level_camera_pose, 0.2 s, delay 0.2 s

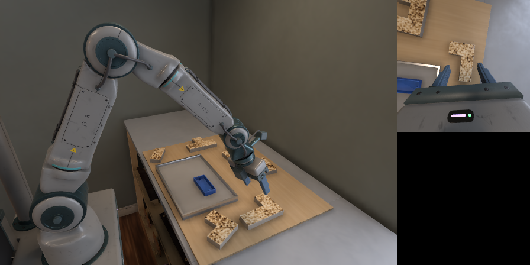R 182 495 606, 41 90 13, 61 -16 -77, 66. Base. Camera 628, 0 45 89, 100 0 0
R546624401541590513561484423066 B500500500

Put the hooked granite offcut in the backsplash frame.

R553637398537591518546499411066
